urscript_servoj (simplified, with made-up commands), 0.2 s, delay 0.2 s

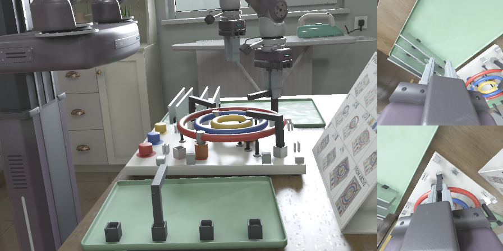R joints -32 68 10 55 0 47 -11, 513 95 129, 0 0 -100, 68 -73 0, 14. L joints 26 23 37 91 0 29 3, 403 357 200, 0 0 -100, 48 -88 0, 28. Torso joints 776. Base. Camera 416 -1059 383, -12 95 -28, 99 10 -7
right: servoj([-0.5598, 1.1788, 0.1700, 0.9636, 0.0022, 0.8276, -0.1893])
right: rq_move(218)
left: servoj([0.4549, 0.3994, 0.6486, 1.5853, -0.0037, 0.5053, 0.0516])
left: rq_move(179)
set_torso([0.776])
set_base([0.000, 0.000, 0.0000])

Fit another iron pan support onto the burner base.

right: servoj([-0.5609, 1.2092, 0.1704, 0.9436, 0.0013, 0.8176, -0.1876])
right: rq_move(255)
set_base([0.000, 0.000, -0.0001])
